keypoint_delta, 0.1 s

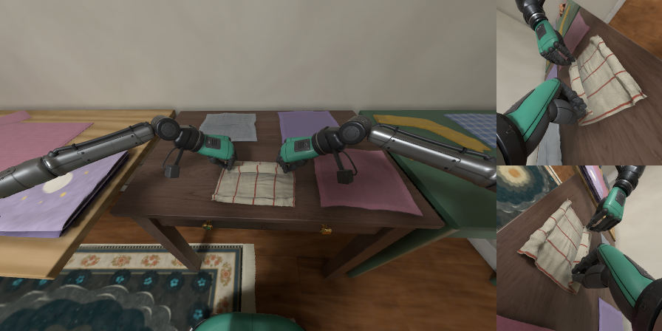R 113 386 363, -1 95 32, -99 -6 14, 0, tips 14 41 125, 22 51 126, 3 51 126, -12 47 122, -28 49 110. L -81 384 379, 6 94 32, -100 7 -2, 0, tips 15 -40 125, 22 -51 126, 3 -49 126, -12 -47 122, -28 -49 109. Base. Head 3 32. Camera 1197, -2 71 70, 100 3 0

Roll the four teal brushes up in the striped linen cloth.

R501501495501500502501500503t502515495i498490497m501496498r500501500l500501500 L498500495501500502501499503t502487495i499508497m501504498r500499500l500500500 B500500500
